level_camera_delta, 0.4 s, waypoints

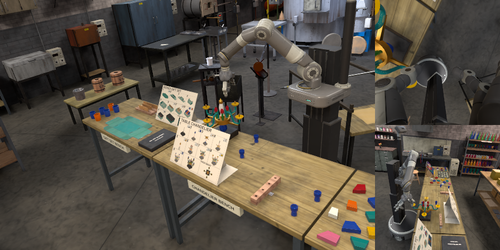R 182 847 2108, -1 100 3, 31 -2 95, 67, tips 0 -46 173, 30 125 157, 0 44 174, -30 122 159. Base. Camera 1958, -6 46 89, 99 14 0

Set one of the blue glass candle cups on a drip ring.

R500500500499500499586t500456504i500500500m500545504r500503498 B500500500
